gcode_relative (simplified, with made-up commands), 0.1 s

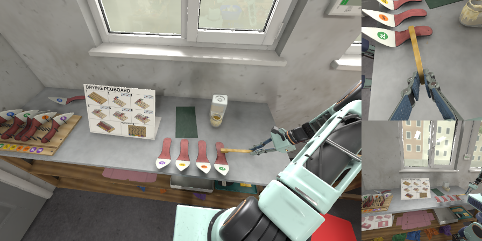R 439 -211 49, 5 57 -82, 100 3 8, 13. Base. Head 6 49. Camera -2 142 762, 66 7 -75, 10 -99 0

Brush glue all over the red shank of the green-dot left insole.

G91 G1 X0.3 Y13.1 Z-0.4 A0.1 B-0.1 C-0.1 S9.3
